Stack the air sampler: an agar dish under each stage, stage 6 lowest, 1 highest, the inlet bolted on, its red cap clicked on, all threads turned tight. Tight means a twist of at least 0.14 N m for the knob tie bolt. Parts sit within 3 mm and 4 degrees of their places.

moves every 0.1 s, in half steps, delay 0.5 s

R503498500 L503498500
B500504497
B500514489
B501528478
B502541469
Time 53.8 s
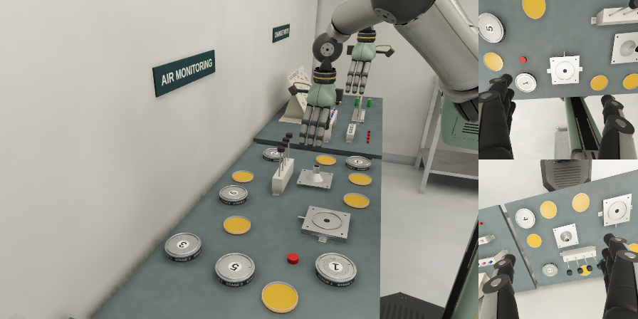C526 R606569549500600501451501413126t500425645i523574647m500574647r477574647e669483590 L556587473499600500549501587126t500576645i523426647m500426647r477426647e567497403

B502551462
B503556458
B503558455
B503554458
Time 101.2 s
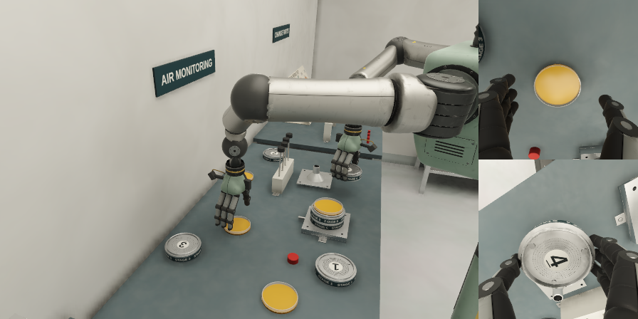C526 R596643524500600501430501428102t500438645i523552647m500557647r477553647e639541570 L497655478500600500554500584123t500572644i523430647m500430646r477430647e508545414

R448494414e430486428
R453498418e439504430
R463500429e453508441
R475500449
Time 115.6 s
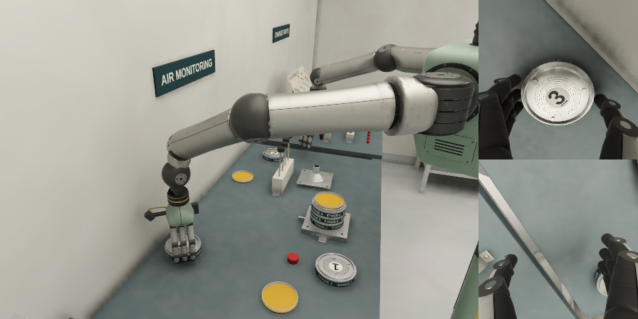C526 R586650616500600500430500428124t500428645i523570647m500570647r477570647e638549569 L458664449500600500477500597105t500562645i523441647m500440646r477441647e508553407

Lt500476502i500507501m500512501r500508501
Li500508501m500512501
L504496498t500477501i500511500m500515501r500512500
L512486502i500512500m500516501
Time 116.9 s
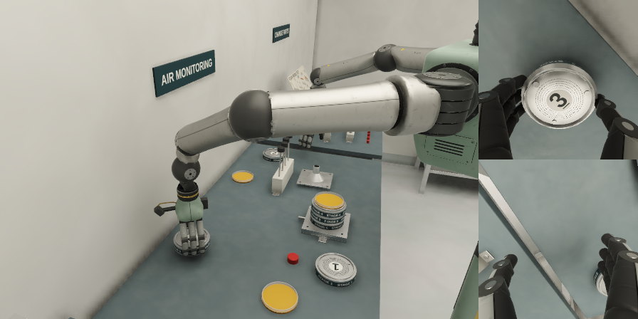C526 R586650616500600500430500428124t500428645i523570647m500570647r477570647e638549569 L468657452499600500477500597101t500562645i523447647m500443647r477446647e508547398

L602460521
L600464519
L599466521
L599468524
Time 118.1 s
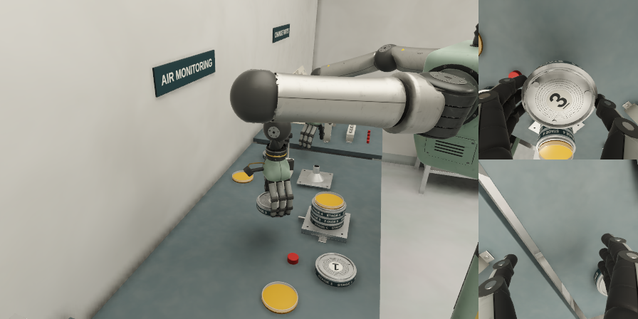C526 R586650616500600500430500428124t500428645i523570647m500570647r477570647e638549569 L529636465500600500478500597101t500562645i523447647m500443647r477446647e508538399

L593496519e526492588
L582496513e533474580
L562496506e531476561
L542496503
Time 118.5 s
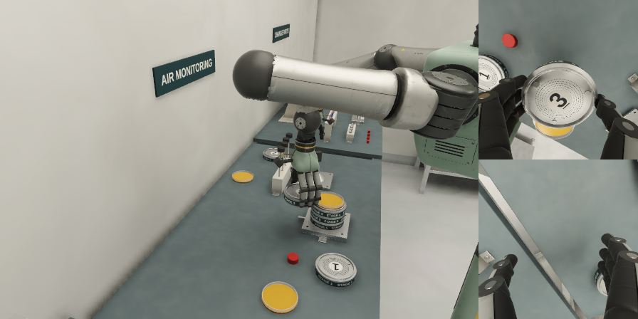C526 R586650616500600500430500428124t500428645i523570647m500570647r477570647e638549569 L550633472499600500478500597101t500562645i523447647m500443647r477446647e510534418

L518496499
L505498497
hold
hold
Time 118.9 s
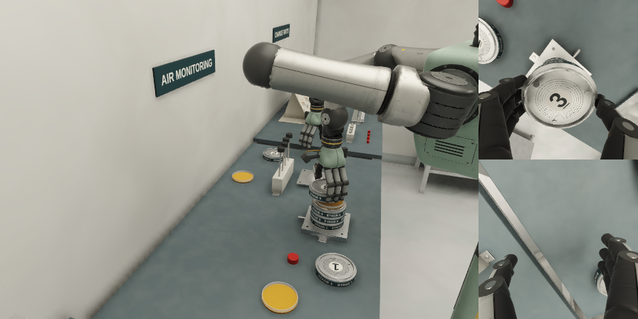C526 R586650616500600500430500428124t500428645i523570647m500570647r477570647e638549569 L571633477500600500478500597101t500562645i523447647m500443647r477446647e517530442

hold
hold
hold
L500498497
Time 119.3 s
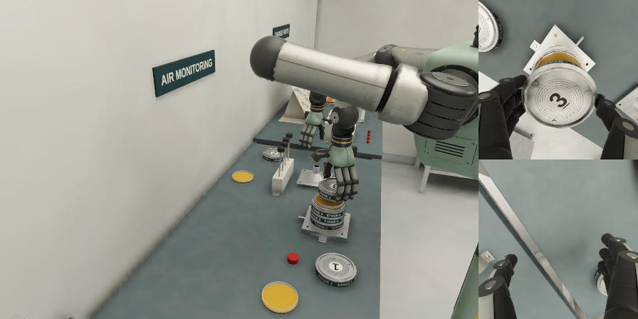C526 R586650616500600500430500428124t500428645i523570647m500570647r477570647e638549569 L575633477500600500478500597101t500562645i523447647m500443647r477446647e518530444

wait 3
L485508493499500502500
L470518489
L476524491
L492526494
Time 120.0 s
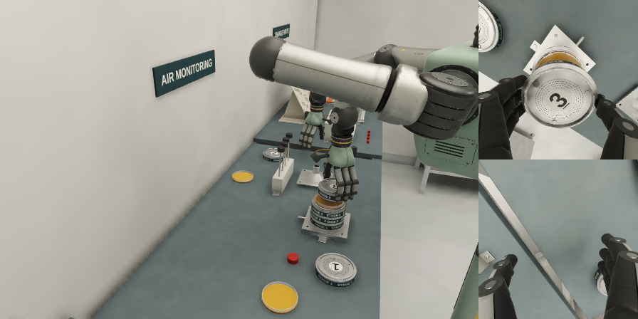C526 R586650616500600500430500428124t500428645i523570647m500570647r477570647e638549569 L575633477500600500478500597101t500562645i523447647m500443647r477446647e518530443

L500522497
L503518497
L503514497
L501510498
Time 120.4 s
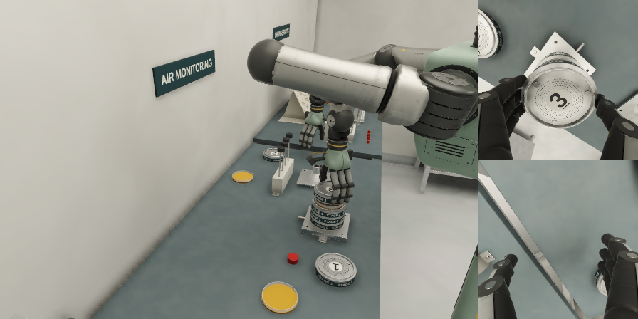C526 R586650616500600500430500428124t500428645i523570647m500570647r477570647e638549569 L571637476500600499478501597101t500562645i523447647m500443647r477446647e516533441

hold
hold
L500500497499500502500
hold
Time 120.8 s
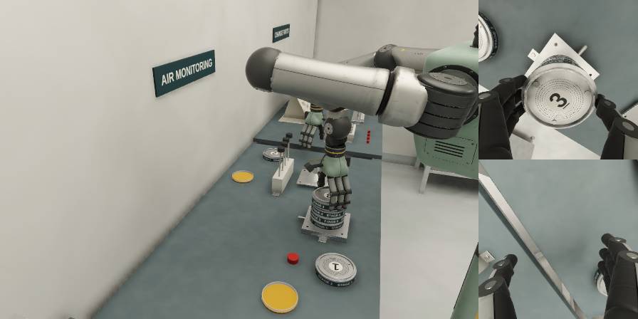C526 R586650616500600500430500428124t500428645i523570647m500570647r477570647e638549569 L571641476500600499478501597101t500562645i523447647m500443647r477446647e516536441

hold
Lt500484502i500508501m500512501r500509501
L501498498t500495501i500503500m500504500r500503500
Lt500501500i500499500m500499500r500499500
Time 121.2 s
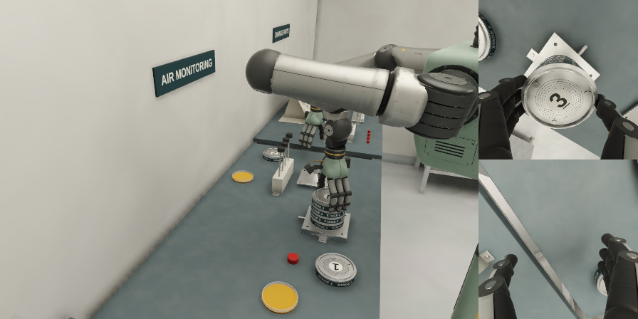C526 R586650616500600500430500428124t500428645i523570647m500570647r477570647e638549569 L571642476499600499478500597101t500562645i523447647m500443647r477446647e516537442

hold
Li500499500m500499500r500499500
L501496498t500501500i500499500m500499500r500499500
L501486498t500502500i500497500m500497500r500497500
L503476497t500506500i500490500m500493500r500490500
L503464497t500507500i500488500m500491500r500488500
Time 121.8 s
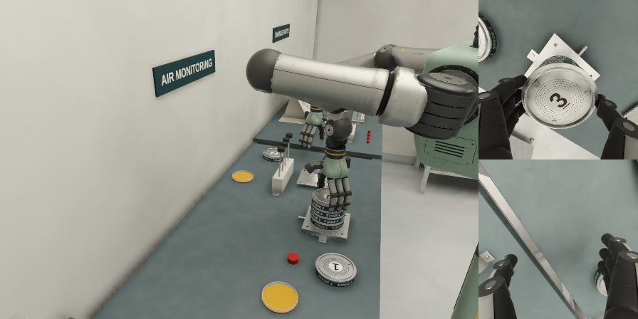C526 R586650616500600500430500428124t500428645i523570647m500570647r477570647e638550569 L571642476499600499478501597105t500564645i523446647m500441647r477445647e516536442

L497460500t500507500i500488500m500490500r500488500
L476464504501500498500t500503500m500495500
L451474509r500497500e488478457
L425484516i500499500m500501500
L407492520
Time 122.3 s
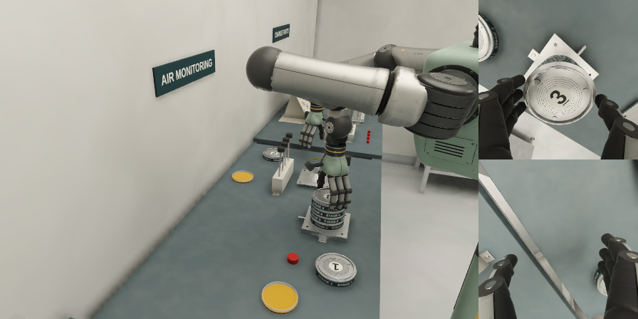C526 R586650616500600500430500428124t500428645i523570647m500570647r477570647e638549569 L571638476499600499478501597113t500567645i523440647m500436647r477439647e516533441

L397500519
L393506521
L392516518
L397526517e494512485
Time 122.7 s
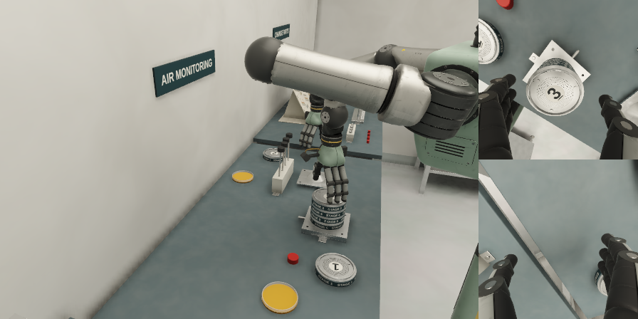C526 R586650616500600500430500428124t500428645i523570647m500570647r477570647e638549569 L564631478499600499478501597124t500571645i523430647m500429647r477430647e514528433

L403540512e495516493
L406550508
L407558504
L408556500503500503500
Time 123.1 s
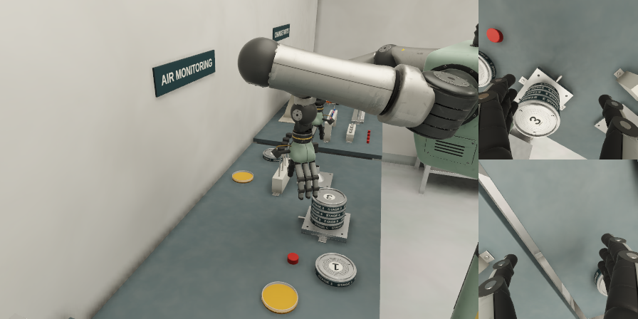C526 R586650616500600500430500428124t500428645i523570647m500570647r477570647e638549569 L541632483500600499478501597124t500572645i523430647m500430647r477430647e511530423

L405548500
L403538502
L409530504
L418524506
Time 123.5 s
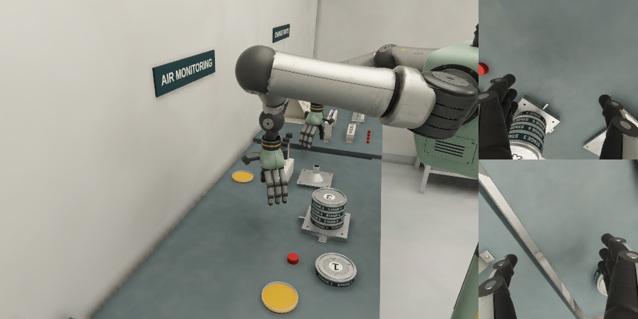C526 R586650616500600500430500428124t500428645i523570647m500570647r477570647e638549569 L520642486500600498477502597124t500572645i523430647m500430647r477430647e510535423

L441518503e504530524
L462512500e503530515
L481506498e500518513
L496500499
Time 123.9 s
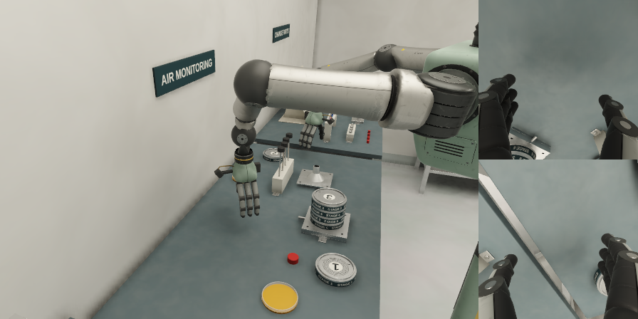C526 R586650616500600500430500428124t500428645i523570647m500570647r477570647e638549569 L502651487500600499477501597124t500572645i523430647m500430647r477430647e510540424

hold
hold
B500499501
B500497506
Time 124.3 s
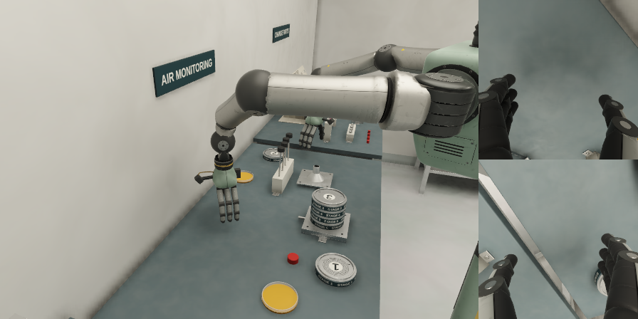C526 R586650616500600500430500428124t500428645i523570647m500570647r477570647e638549569 L487656489501600500477500597124t500572645i523430647m500430647r477430647e510546428

B499493515
B498488527
B498483539
B498478548
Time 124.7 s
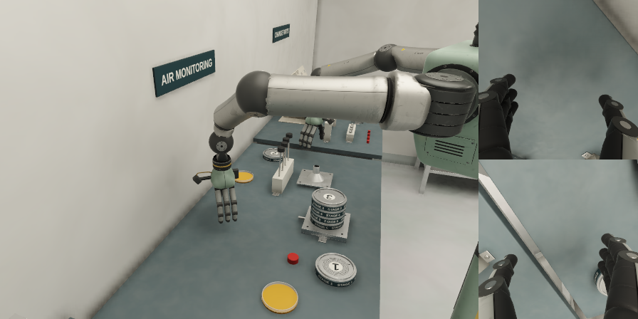C526 R586650616500600500430500428124t500428645i523570647m500570647r477570647e638549569 L487656489500600500477500597124t500572645i523430647m500430647r477430647e511546428

B497474557
B497471565
B497469571
B498467574
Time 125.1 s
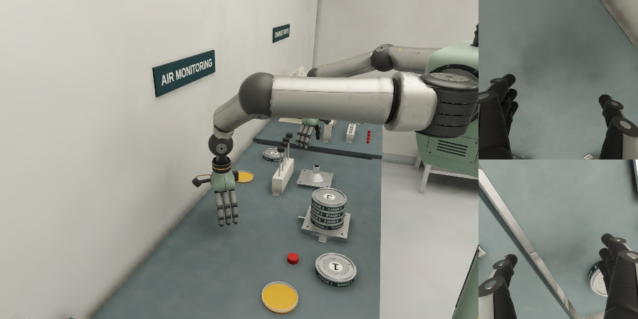C526 R578650614500600500435500424124t500428645i523570647m500570647r477570647e632549571 L487656481500600500471500596124t500572645i523430647m500430647r477430647e515546420

B497466578
B497465579
B497465579
B498466577
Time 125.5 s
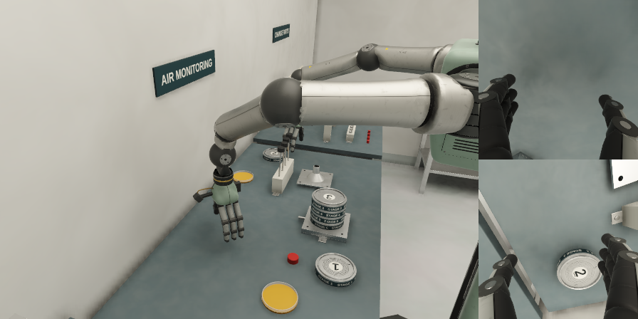C526 R556650607500600500449500414124t500428645i523570647m500570647r477570647e616549574 L490656460500600500455500589124t500572645i523430647m500430647r477430647e530546404

B498469571
B497471566
B497475558
B498479549
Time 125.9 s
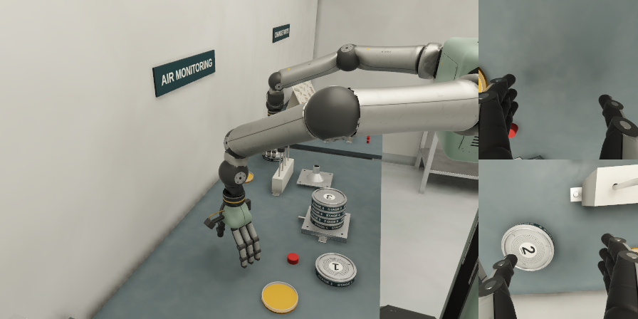C526 R530650591500600500471500404124t500428645i523570647m500570647r477570647e595549573 L500656433500600500435500576124t500572645i523430647m500430647r477430647e552546387

B498482540
B498487529
B499493517
B500497507
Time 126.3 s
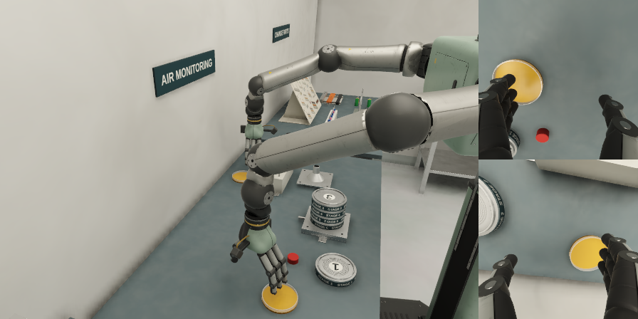C526 R511650574500600500489500401124t500428645i523570647m500570647r477570647e582549569 L512656413500600500422500563124t500572645i523430647m500430647r477430647e568546380

hold
hold
hold
hold
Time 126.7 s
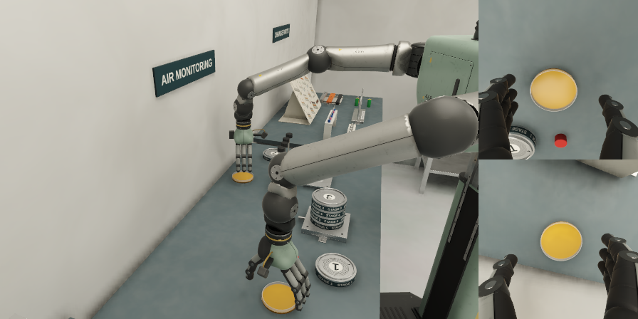C526 R501650561500600500502500400124t500428645i523570647m500570647r477570647e571549565 L522656401500600500415500552124t500572645i523430647m500430647r477430647e583546375

R507526501t500504501i500499500m500498500r500499500 L507496508t500497500i500502500m500502500r500502500
R509552502t500507501i500495500m500495500r500495500 L509494515500502500500t500497501i500501500m500501500r500501500
R509564502t500510500i500492500m500491500r500492500 L511494519t500494502i500503501m500503501r500503501
R504556501t500511500i500490500m500490500r500490500 L509496518500502500500t500499500i500501500m500501500r500502500
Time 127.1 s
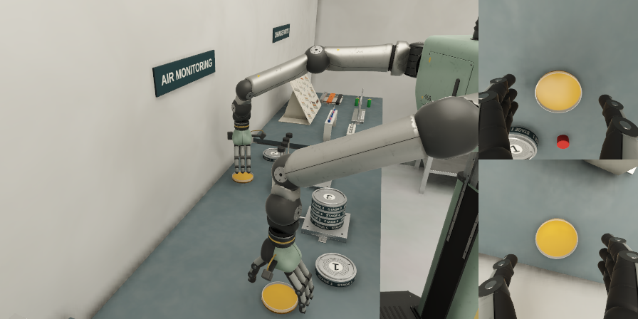C526 R500650560500600500503500400124t500428645i523570647m500570647r477570647e571549565 L523656400500600500414500552124t500572645i523430647m500430647r477430647e583546375

R503538500t500509500i500489500m500489500r500489500 Lt500498501i500502501m500502501
R504516501t500507500i500489500m500489500r500489500 L505498504t500495502i500503501m500503501r500503501
R506506499t500505500i500489500m500489500r500489500 Lt500501500i500499500m500499500r500499500
Rt500505500i500489500m500489500r500489500 Lt500498500i500501500m500501500r500501500
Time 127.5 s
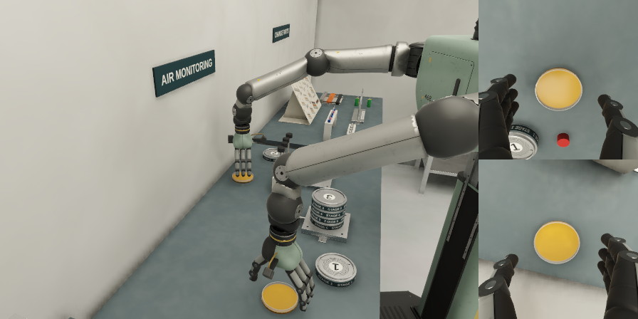C526 R501657560500600500503500400116t500432645i523567647m500566647r477567647e570556562 L524656402500600500415500552120t500570645i523432647m500432647r477431647e583545375

Rt500506500i500489500m500489500r500489500 Lt500495500i500502500m500503500r500503500
Ri500489500m500501500r500489500 Lt500492502i500504501m500505501r500505501
Rt500496500i500489500m500501500r500489500 L503498500t500502498i500498499m500498499r500499499
Rt500502500i500501500m500498500r500501500 Lt500506498i500498499m500497499r500497499
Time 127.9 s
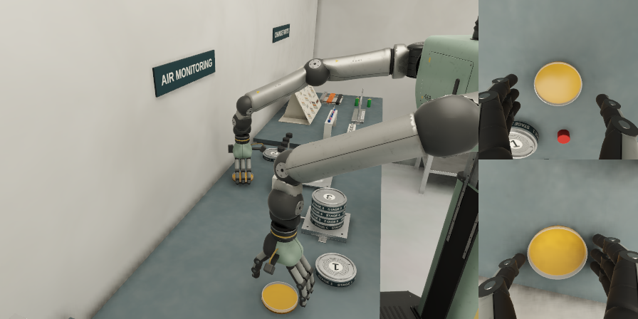C526 R501665560500600500503500400093t500442645i523555647m500553647r477554647e570560560 L524656404500600500415500553115t500566647i523434648m500434648r477434647e583545375

Rt500507501i500502500m500495500r500501500
Rt500514501i500502500m500494500 Lt500504499
Rt500511501i500498500r500499500
R506496499t500513500i500493499m500490500r500493499
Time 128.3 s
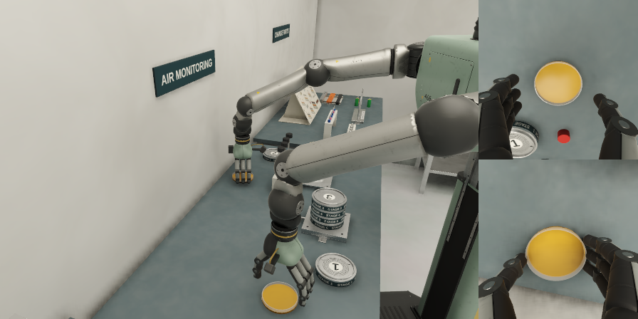C526 R501665560500600500503500400086t500444645i523543647m500548647r477543647e570560560 L524656404500600500415500553107t500562647i523436648m500437648r477436648e583545375

R505480497m500488499r500492499
R506462492
R511440480m500489500
R517428463
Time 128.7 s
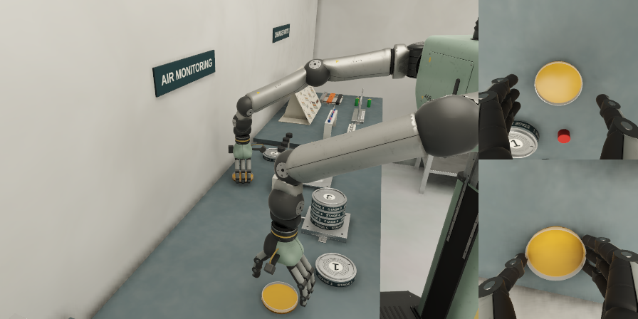C526 R501665560500600500503500400085t500445646i523544647m500548647r477544647e570560560 L524655404500600500415500553117t500568645i523433647m500433647r477433647e583545375

R524420445
R533422431
R539428421e503452503
R542438416e501458498
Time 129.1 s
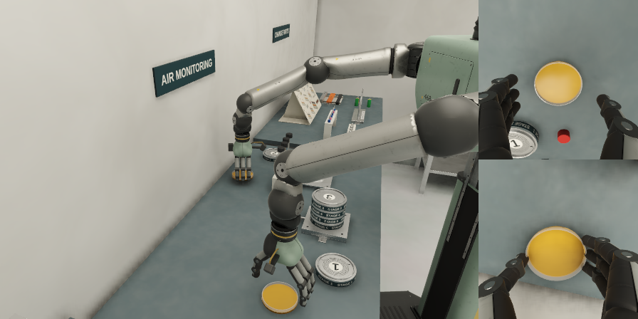C526 R501660559500600500503500400084t500445645i523542647m500547646r477542647e571554564 L524656404500600500415500553117t500569645i523433647m500433647r477433647e583545375

R549446414e499470492
R555456416e499476492
R560460413e497472485
R566468415e496468479
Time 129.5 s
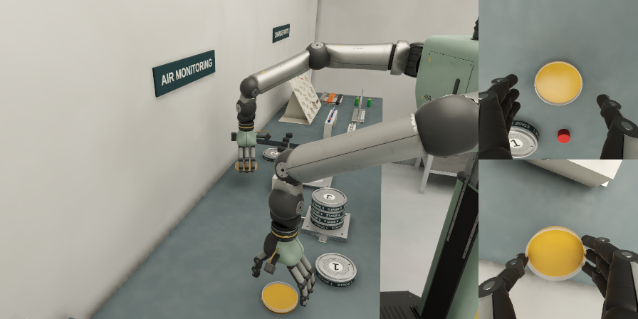C526 R506644546500600500503500400084t500445645i523542647m500547647r477542647e572542569 L524655404500600500415500553117t500569645i523433647m500433647r477433647e583545375

R572474414e495476475
R575482420e494478472
R578486419e494476467
R583492423e492486465
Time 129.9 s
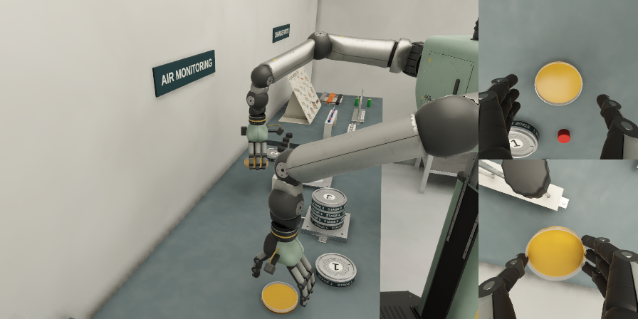C526 R517633528500600500503500400084t500445645i523542647m500547647r477542647e573535569 L524655404500600500415500553117t500569645i523433647m500433647r477433647e583545375

R585498427e489502466
R586502428e487508462
R588508432e488508454
R588512435e488510452
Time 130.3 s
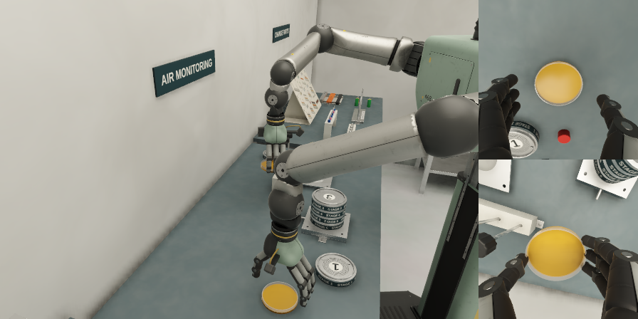C526 R532628509500600500502500400084t500445645i523542647m500547647r477542647e572529564 L524656404500600500415500553117t500569645i523433647m500433647r477433647e583545375

R582510440e491496444
R572508450e494488447
R556504463
R539500475
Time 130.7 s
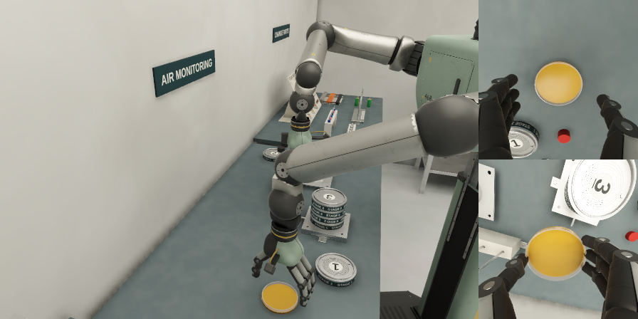C526 R550629493500600500503500400084t500445645i523542647m500547647r477542647e570529557 L524655404500600500415500553117t500569645i523433647m500433647r477433647e583545375

R520500488
hold
hold
hold
